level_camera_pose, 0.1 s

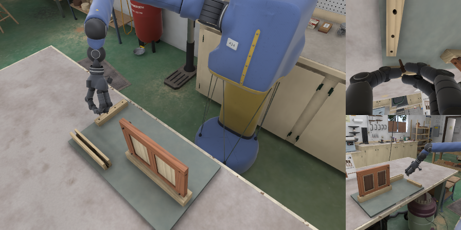R -371 771 668, -11 84 -53, 82 -23 -53, 2, tips 0 -15 158, 15 12 160, -15 7 159. Base. Camera 890, -2 77 64, 100 3 0
R407693417489584447582477447002t500500500i500500500m500500500 B500500500

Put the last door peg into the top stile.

R420688411485582446593494465000t500502499i500496499m500501500
